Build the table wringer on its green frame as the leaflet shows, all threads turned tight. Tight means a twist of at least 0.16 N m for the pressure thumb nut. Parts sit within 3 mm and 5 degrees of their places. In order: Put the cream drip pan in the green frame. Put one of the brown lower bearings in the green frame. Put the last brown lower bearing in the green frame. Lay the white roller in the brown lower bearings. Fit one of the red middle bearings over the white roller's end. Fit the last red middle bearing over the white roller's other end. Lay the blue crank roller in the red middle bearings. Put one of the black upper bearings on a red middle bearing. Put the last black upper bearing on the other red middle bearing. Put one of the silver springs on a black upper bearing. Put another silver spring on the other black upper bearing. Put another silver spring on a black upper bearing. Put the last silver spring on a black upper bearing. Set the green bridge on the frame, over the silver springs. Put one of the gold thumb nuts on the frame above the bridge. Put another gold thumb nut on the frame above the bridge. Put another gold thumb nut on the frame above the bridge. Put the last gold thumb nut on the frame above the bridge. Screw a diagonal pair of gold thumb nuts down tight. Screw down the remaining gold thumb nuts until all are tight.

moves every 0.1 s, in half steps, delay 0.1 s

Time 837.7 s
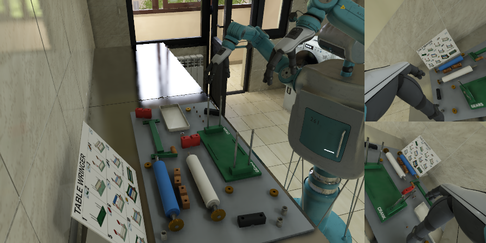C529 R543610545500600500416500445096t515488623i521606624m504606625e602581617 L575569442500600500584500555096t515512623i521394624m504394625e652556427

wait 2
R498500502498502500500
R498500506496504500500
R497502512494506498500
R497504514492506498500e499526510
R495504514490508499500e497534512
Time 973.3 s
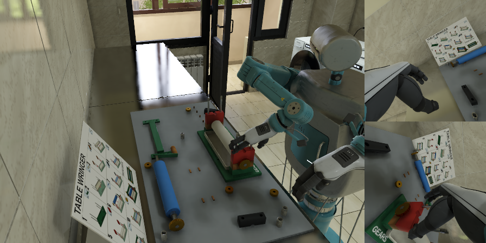C529 R558636446485586549403497475089t515496625i521599626m504601626e569584499 L575613370478596516589513543060t515491625i521416626m504415626e666606348

R497406512494502498500t500498500i500501500e530424531 L444520539498502500500
R492420532488502499500t500498500e513434551 L428524550494504500500
R483446561484504499500e496440582 L419528556492504500500
R476470585480504499500e489446609 L415530558492504500500
R473488599480504497500e484460627 L415530560494504500500
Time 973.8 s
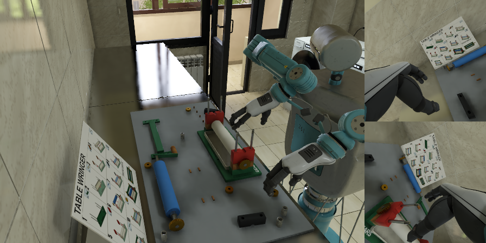C529 R557614452486590542403496477094t515492624i521601626m504602626e574566509 L560619380479597513590514541065t515493625i521413626m504413626e651602348

R471496606478504497500e481480635 L415532560494504500500
R471500606478506497500 L415530560492504502500
R473500605478506497500 L417530560492504502500
R471500606478504499500 L417530558492504502500
R471500606478504499500 L415530558492504502500
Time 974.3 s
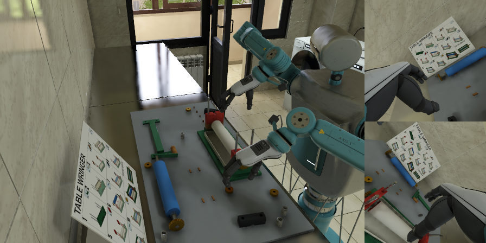C529 R550613479489597523402493482094t515492624i521601626m504602626e570563545 L537627396479597507592517536065t515493625i521413626m504413626e626599355

R471500606480506499500e519542635 L415530558494504502500e421498556
R471500606480506499500e531548631 L417530558494506502500
R471498606478504499500e535570630 L417528558492506502500
R473500607478504499500 L417530558492504500500
R471500608478506501500 L415530558492504502500
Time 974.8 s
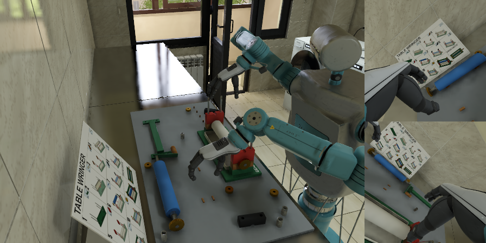C529 R542612506490599503401490487094t515492624i521601626m504602626e575576581 L515635411478598502593520531065t515493625i521413626m504413626e604599370

R471500606478506501500 L415532558494504502500
R471500606478504501500 L417532556494504502500
R473500605478504501500 L419536556492504502500
R475500599480504501500 L426542550492504502500
R478502589484504501500 L438546541494504504500
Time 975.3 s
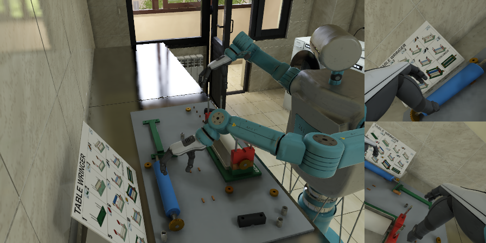C529 R535613533489598483401488493094t515492624i521601626m504602626e592598605 L493644427478598496594522526065t515493625i521413626m504413626e587604393

R483502567490504501500 L461544524
R488500545496502500500 L482536509
R493498520 L494520500
L498508498500500500500
hold
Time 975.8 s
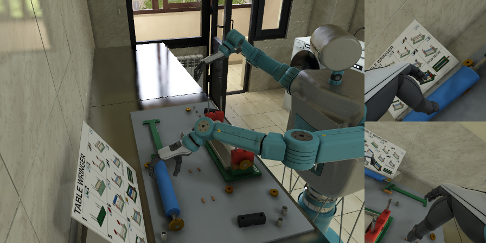C529 R531613549488596475401487496094t515492624i521601626m504602626e602607611 L484654433476597494594524524065t515493625i521413626m504413626e582611406

hold
L500500500
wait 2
L500516500
L502534500e500510500
L502544500
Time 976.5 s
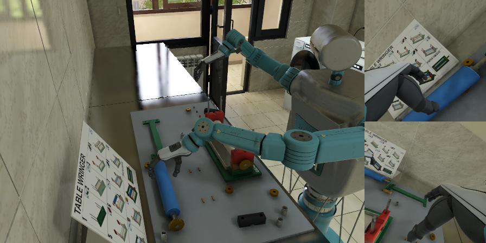C529 R531613549488596475401487497094t515492624i521601626m504602626e602607611 L483655433477597494594524524065t515493625i521413626m504413626e582611406

L502544502
L502542502
L502532502
L502518500
hold
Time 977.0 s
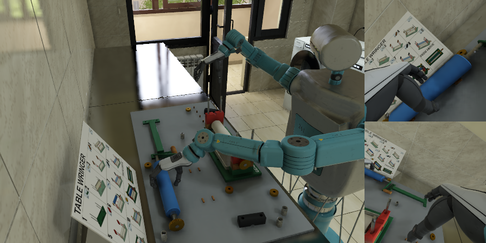C529 R531613549488596475401487496094t515492624i521601626m504602626e602607611 L484665433477597494594524524065t515493625i521413626m504413626e582616407

hold
Lt500497500i500502500m500503500
Lt500492500i500507500m500508500
L500500500t500488500i500511500m500512500
Lt500489500i500511500m500512500
Lt500490500i500511500m500504500
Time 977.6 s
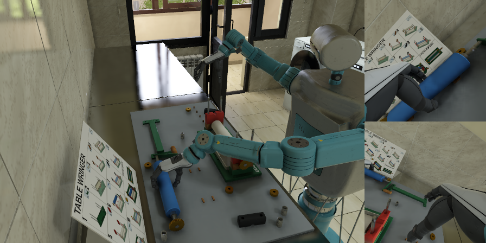C529 R531613549488596475401487496094t515492624i521601626m504602626e602607611 L484666433477597494594524524052t515487625i521419626m504420626e583617407

Lt500500499i500502500m500502499
Lt501487498i499509498m500506498
Lt502474493i499518495m500511496
Lt503469491i499522494m500513496
hold
Lt503467490i500524494m500516496
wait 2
L502478502
